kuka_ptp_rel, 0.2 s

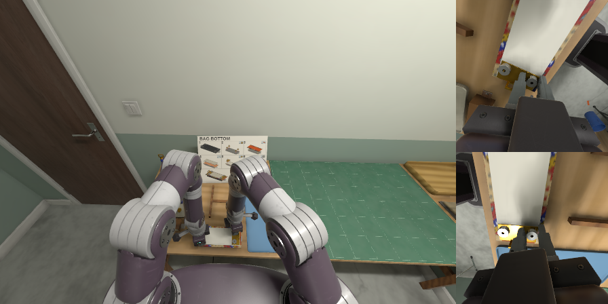R joints -30 48 28 99 0 6 -76, 353 -16 43, -1 0 -100, 96 27 -1, 25. L joints -12 37 43 110 1 -10 -64, 302 139 44, 0 0 -100, -96 -27 0, 25. Torso joints 799. Base. Camera 25 3 879, 72 2 -69, 3 -100 0

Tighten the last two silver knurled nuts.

R: PTP_REL {A1 -0.02, A2 -0.26, A3 0.25, A4 0.32, A5 -1.53, A6 -0.65, A7 12.76}
R: GRIP(9.9)
L: PTP_REL {A1 -0.16, A2 0.22, A3 -0.09, A4 -0.02, A5 -0.01, A6 -0.11, A7 -11.05}
L: GRIP(9.9)
